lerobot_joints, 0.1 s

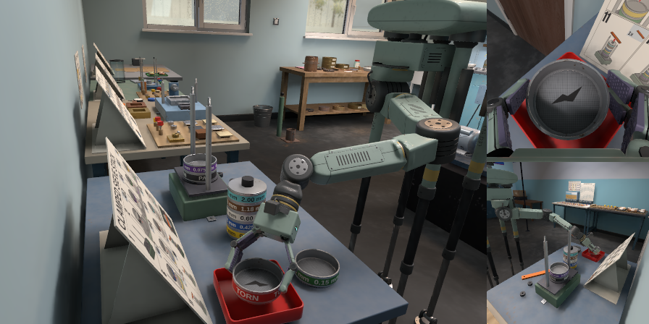R joints -71 84 100 85 -37 -57 105, 869 393 68, 58 50 -64, 65 -76 0, 101. Torso joints 618. Base. Camera 1114 875 525, -36 -86 -37, -93 37 5
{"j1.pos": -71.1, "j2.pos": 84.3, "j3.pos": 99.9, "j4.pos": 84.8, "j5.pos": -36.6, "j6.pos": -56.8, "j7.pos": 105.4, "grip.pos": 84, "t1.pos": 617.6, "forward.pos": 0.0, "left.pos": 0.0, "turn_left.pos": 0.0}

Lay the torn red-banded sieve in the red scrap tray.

{"j1.pos": -70.4, "j2.pos": 82.2, "j3.pos": 101.1, "j4.pos": 83.4, "j5.pos": -33.9, "j6.pos": -55.9, "j7.pos": 104.0, "grip.pos": 80, "t1.pos": 617.6, "forward.pos": 0.0, "left.pos": 0.0, "turn_left.pos": 0.0}
